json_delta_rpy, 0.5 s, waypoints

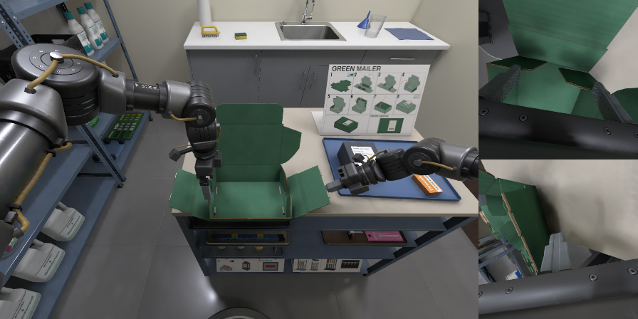R 512 -280 944, 3 75 -66, -1 -66 -75, 0. L 528 96 975, -8 0 -100, 100 0 -8, 110. Base. Head 0 48. Camera 129 0 1524, 67 0 -74, 0 -100 0

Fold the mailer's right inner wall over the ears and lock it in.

{"right": {"position": {"x": -4.5, "y": 25.6, "z": -15.1}, "rotation": {"roll": 1.8, "pitch": -1.6, "yaw": -1.6}}, "left": {"position": {"x": -15.1, "y": 0.6, "z": -5.4}, "rotation": {"roll": 0.0, "pitch": -3.8, "yaw": 0.0}}, "base": {"forward": -0.2, "left": 0.0, "turn_left": 0.0}}
